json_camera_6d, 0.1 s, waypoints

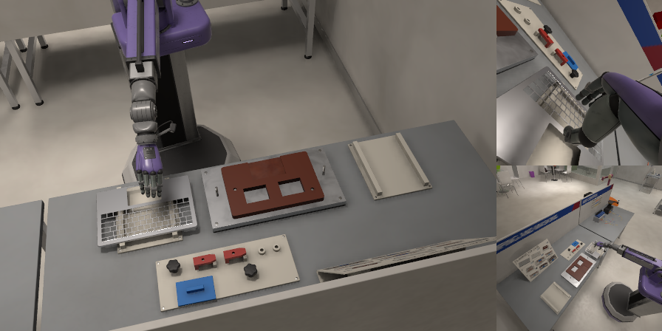R -286 65 1504, -8 81 57, 29 57 -77, 52, tips 15 14 122, 21 81 123, 4 81 123, -12 82 119, -27 83 106. Base. Camera 1283, -4 -65 -76
{"arm": {"position": [-0.286, 0.065, 1.504], "rotation": [0.955, -0.102, 0.278, 0.286, 0.571, -0.770], "gripper": 0.052, "thumb": [0.015, 0.014, 0.122], "index": [0.021, 0.081, 0.123], "middle": [0.004, 0.081, 0.123], "ring": [-0.012, 0.082, 0.119], "little": [-0.027, 0.083, 0.106]}, "base": [0.000, 0.000, 0.000]}

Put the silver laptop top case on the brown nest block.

{"arm": {"position": [-0.350, 0.080, 1.488], "rotation": [0.985, 0.063, 0.161, 0.125, 0.385, -0.915], "gripper": 0.053, "thumb": [0.014, 0.013, 0.122], "index": [0.021, 0.081, 0.123], "middle": [0.004, 0.081, 0.123], "ring": [-0.012, 0.082, 0.119], "little": [-0.027, 0.083, 0.106]}, "base": [0.000, 0.001, 0.000]}
